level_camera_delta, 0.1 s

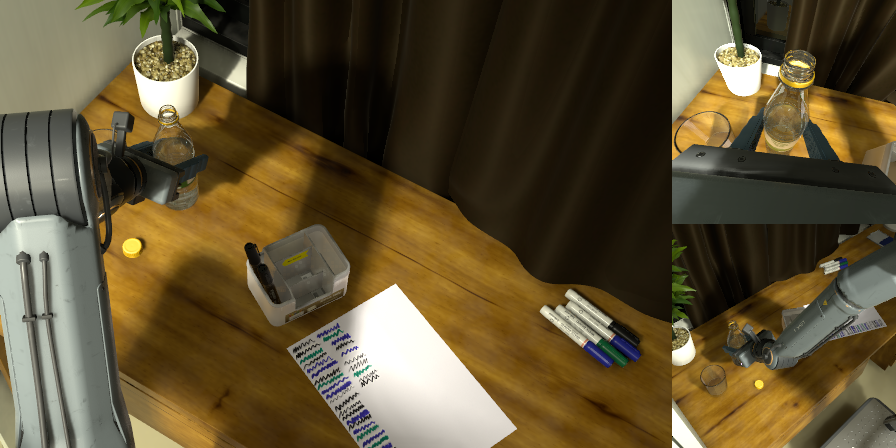R -170 1254 981, 36 60 72, 90 -2 -43, 61. Camera 1362, 5 82 56, 100 -6 0

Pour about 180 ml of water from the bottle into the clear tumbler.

R499488498494500487484
